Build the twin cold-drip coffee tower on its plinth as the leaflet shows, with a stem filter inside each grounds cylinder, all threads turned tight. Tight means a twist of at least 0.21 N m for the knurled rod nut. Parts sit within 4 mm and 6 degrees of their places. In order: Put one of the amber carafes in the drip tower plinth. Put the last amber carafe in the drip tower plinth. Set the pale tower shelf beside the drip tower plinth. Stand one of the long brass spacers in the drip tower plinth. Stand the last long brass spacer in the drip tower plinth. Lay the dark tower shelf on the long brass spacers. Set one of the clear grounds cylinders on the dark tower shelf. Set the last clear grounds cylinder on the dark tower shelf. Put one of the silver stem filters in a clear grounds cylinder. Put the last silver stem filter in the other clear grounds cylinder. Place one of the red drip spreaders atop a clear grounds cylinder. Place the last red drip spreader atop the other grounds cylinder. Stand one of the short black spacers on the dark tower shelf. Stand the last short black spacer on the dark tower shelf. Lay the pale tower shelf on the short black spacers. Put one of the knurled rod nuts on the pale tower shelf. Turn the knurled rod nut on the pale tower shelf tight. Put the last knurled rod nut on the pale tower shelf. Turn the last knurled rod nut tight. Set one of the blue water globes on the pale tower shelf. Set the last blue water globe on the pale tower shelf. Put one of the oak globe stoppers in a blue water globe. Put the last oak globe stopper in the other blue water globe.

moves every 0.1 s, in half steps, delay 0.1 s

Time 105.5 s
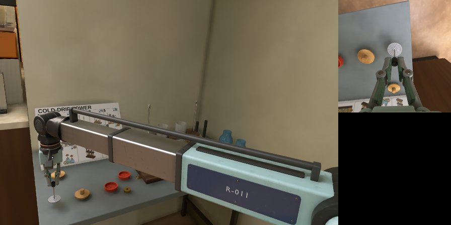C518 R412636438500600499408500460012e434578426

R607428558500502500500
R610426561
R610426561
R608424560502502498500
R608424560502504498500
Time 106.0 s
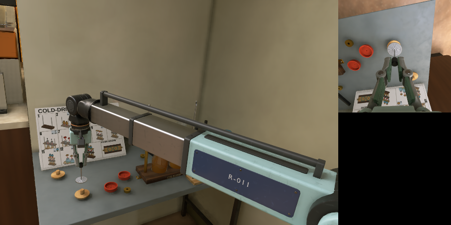C518 R433622449499600499408499460012e451567434

R608424560
R608424560500504500500
R608422560
R606422562
R606422562500504498500
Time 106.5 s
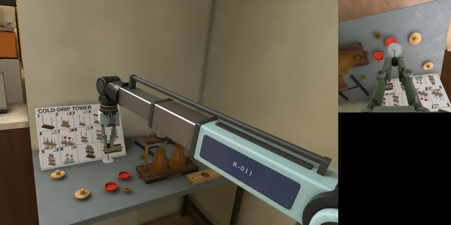C518 R457604463499600500407499463012e475550446

R606422564
R606422564500504498500
R606424566
R605426568500504500500
R605430570
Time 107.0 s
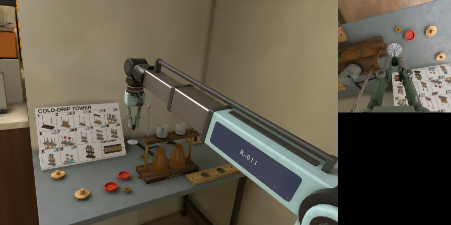C518 R480588477500600500406500465012e494536458

R604434574
R604440580500502498500
R605448586500504498500
R604458592
R603470596500504500500
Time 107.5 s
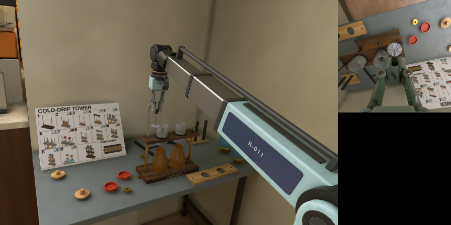C518 R499577492500600500406500467012e509527469

R600488602
R598502603
R590516600500502498500
R579526593
R562534574
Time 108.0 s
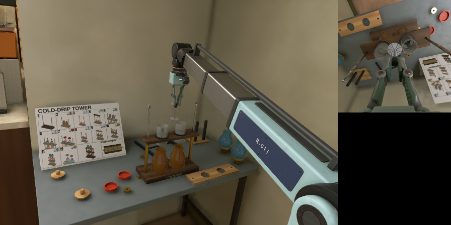C518 R520576513500600499405500468012e527524489

R544536555
R526526532
hold
hold
hold
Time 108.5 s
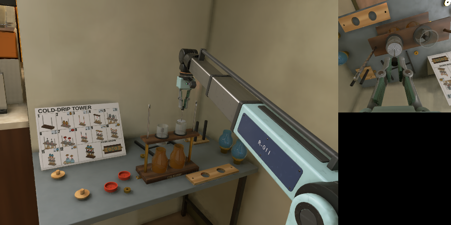C518 R527581522500600499405500469012e534529499

hold
R500510498
R502524498
R502544498
R500560500
R500576500
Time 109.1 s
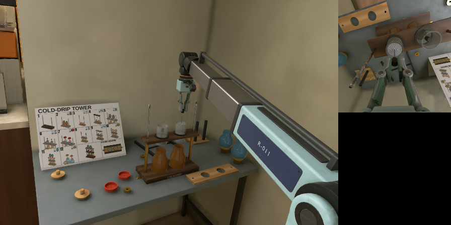C518 R527586522500600500405500469012e535532499

R500588500
R500582500
R500570500
R500552500
R500540498
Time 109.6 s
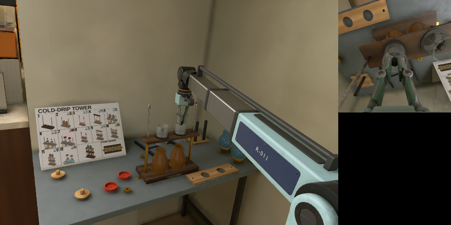C518 R527602522500600500405500469012e535547499

hold
R500510500
hold
hold
hold
R500500500500500500510
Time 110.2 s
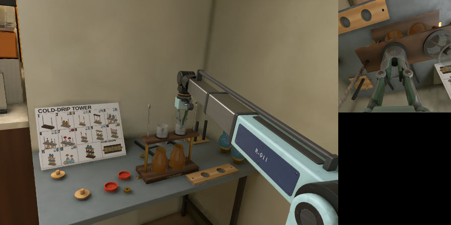C518 R527606522500600500405500469012e535551499

R500500500500500500503
hold
hold
hold
hold
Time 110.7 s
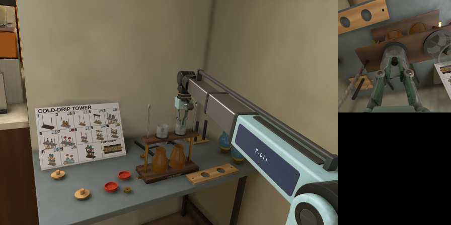C518 R527606522500600500405500469015e535551499

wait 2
R500490500
R500478500
R500466500
R500460500
R500470500
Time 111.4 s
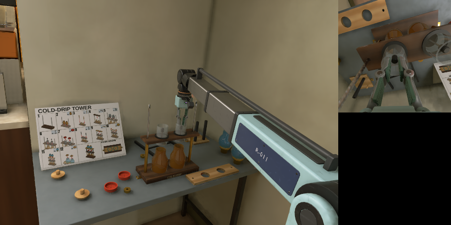C518 R527603522500600500405500469015e535549499

hold
hold
hold
R492488487
R482476469500500500509
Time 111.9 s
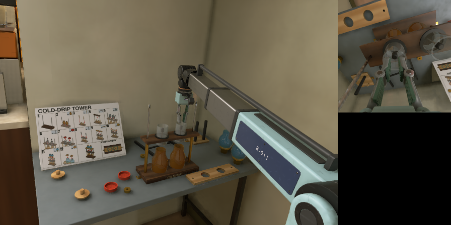C518 R527599522500600500405500469016e535545499

R466472444
R454476425500500500530
R443486405
R435496391500500500540
R430512387500500500540
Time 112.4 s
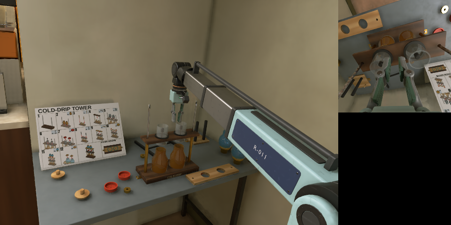C518 R519595508500600500405500469022e529542488

R427526388500500502540
R425542394500500502521
R421552402
R418564411
R414574423
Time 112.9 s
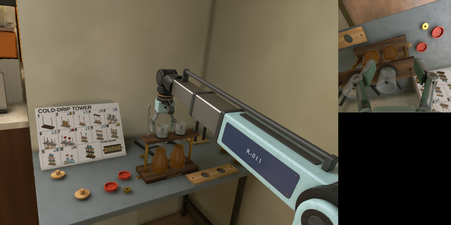C518 R501603484500600500405500469076e514549462

R413582435500492500500
R407586444500480500500
R403590456500468500500
R400590463500462502500
R399590473500458502500
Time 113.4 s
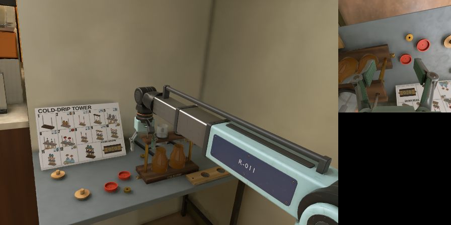C518 R482621473500600500411500455076e497565453

R398590479500456502500
R399592483500458500500
R401592487500462500500
R412592491500472500500
R426590493
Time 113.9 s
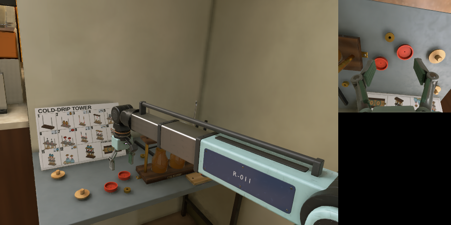C518 R463638469500600500426500433076e482578451

R450580497
R470566498
R486542498
hold
R498506500
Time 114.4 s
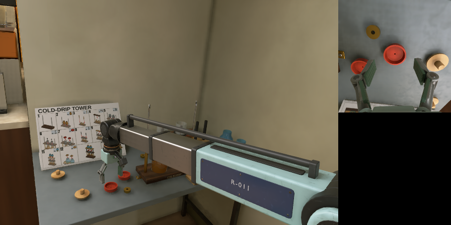C518 R454653468500600500429500430076e472592451

R500502500
hold
hold
R500516500
R500532502
R500544502
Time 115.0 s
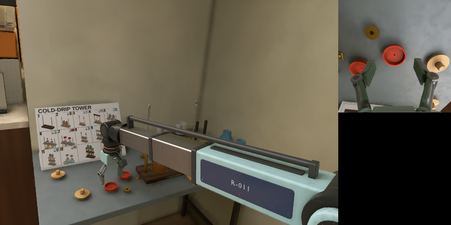C518 R454655469500600500429500430076e472594451

R500546500
R500542500
R500534500
R500522500
hold
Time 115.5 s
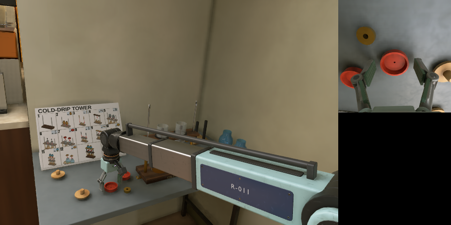C518 R454663469500600500429500430076e472601451

R500504500
R500502500500500500467
hold
hold
hold
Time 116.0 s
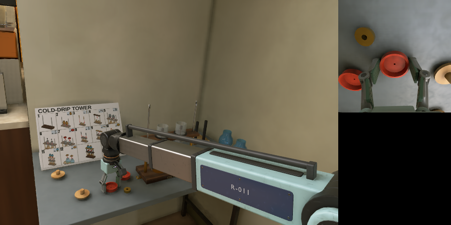C518 R454664469500600500429500430055e472602451

hold
R500500500
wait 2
R500478500
R502454500
R514426502
